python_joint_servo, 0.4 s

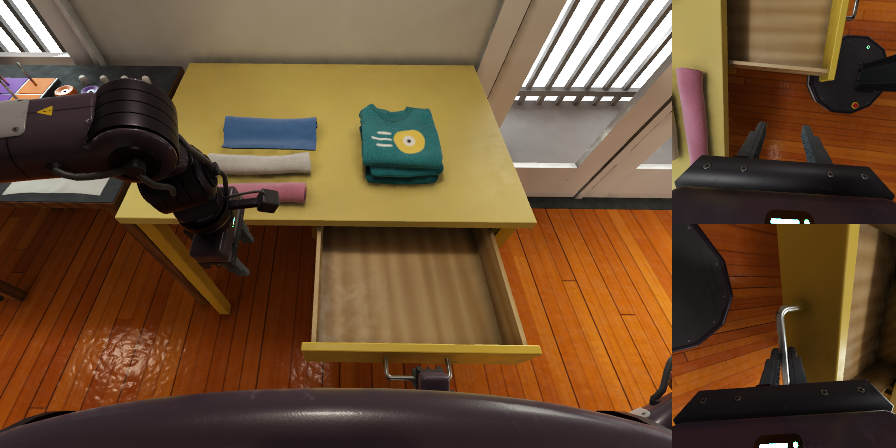R joints 28 49 -127 119 73 -58 -42, 226 -167 699, 53 -1 -85, 85 -1 53, 11. L joints 105 53 -108 127 -73 1 74, 387 159 932, 7 -11 -99, -100 1 -7, 50. Torso joints 718. Base. Head 0 56. Camera 125 1 1417, 56 0 -83, 0 -100 0
right.servo_j([0.484, 0.849, -2.214, 2.077, 1.274, -1.007, -0.732])
right.gripper.move(0.011)
left.servo_j([1.825, 0.917, -1.876, 2.224, -1.271, 0.020, 1.284])
left.gripper.move(0.050)
torso.move(0.718)
base.move(0.000, 0.000, 0.000)
head.move(0.000, 0.979)

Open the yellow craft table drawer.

right.servo_j([0.429, 0.845, -2.194, 2.068, 1.306, -0.987, -0.761])
right.gripper.move(0.000)
left.servo_j([1.824, 0.916, -1.876, 2.224, -1.272, 0.020, 1.285])
